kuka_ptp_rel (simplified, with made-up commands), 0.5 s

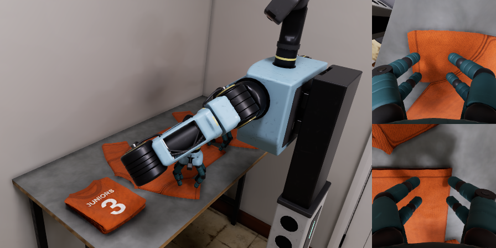R joints 66 51 -97 128 -119 79 81, 318 -142 46, 0 0 -100, -100 0 0, 42, tips 19 -29 131, 19 29 132, -19 29 132, -19 -29 131. L joints 42 56 -83 139 -132 89 115, 254 149 42, 0 0 -100, 85 53 0, 42, tips 19 29 131, 19 -29 131, -19 -29 131, -19 29 131. Torso joints 731. Base. Camera -272 936 747, 52 -73 -45, -79 -61 8

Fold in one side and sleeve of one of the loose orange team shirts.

R: PTP_REL {A1 -0.86, A2 -0.41, A3 -0.46, A4 -0.93, A5 -1.04, A6 -0.75, A7 -0.09}
R: GRIP(42.1)
L: PTP_REL {A1 -1.04, A2 -0.03, A3 -0.93, A4 0.17, A5 -1.75, A6 -0.40, A7 0.60}
L: GRIP(41.9)
